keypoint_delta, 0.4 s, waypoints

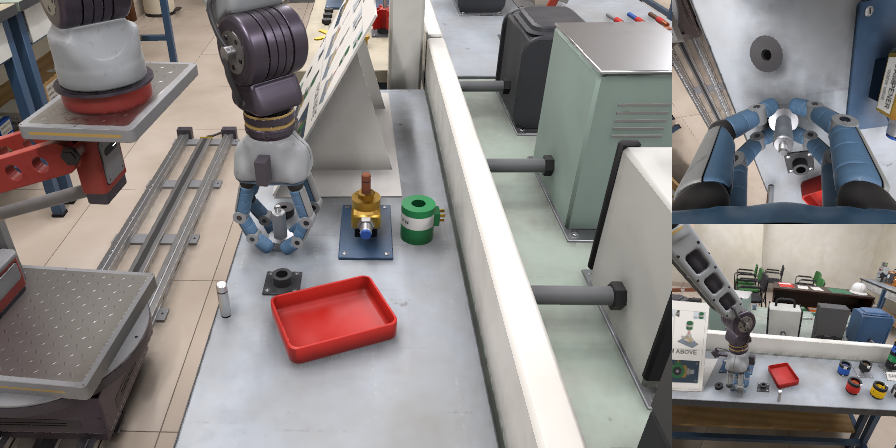R -83 448 666, 1 100 0, 98 -1 -18, 11, tips 19 -13 146, 18 13 145, -18 12 145, -18 -13 146. Base. Camera 463, -1 54 84, 100 2 0

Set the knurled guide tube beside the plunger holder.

R500500500495500501504500500t500498500i500501500m500502500r500498500 B500500500
